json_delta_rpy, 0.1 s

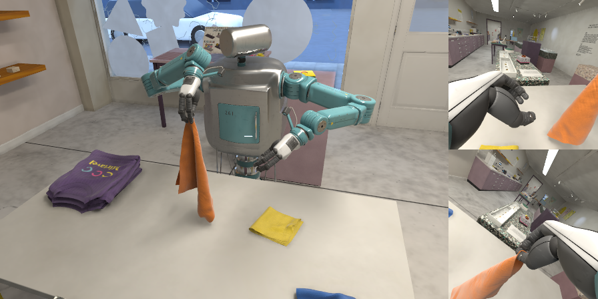R 595 -16 1210, 24 6 -97, 97 -1 24, 0, tips 13 46 121, 20 53 125, 4 53 123. L 579 208 1077, 11 -78 -62, -99 -9 -7, 30, tips 15 -24 124, 21 -69 126, 4 -69 125. Base. Camera 1458 420 1618, -82 -31 -48, -33 94 -4

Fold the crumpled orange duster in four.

{"right": {"position": {"x": -1.0, "y": -3.0, "z": 1.0}, "rotation": {"roll": -3.7, "pitch": 0.0, "yaw": -0.2}}, "left": {"position": {"x": 0.0, "y": -6.1, "z": -7.9}, "rotation": {"roll": -0.8, "pitch": 0.5, "yaw": -0.3}}}
